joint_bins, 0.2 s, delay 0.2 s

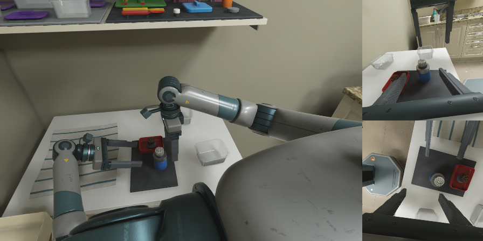R joints 61 0 -66 89 -121 111 166, 553 102 177, 0 0 -100, 100 2 0, 100. L joints 22 24 4 79 -90 98 -79, 601 240 124, 8 -92 -38, -100 -9 0, 100. Torso joints 763. Camera 10 206 762, 75 -20 -63, -25 -97 1

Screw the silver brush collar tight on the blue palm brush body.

done
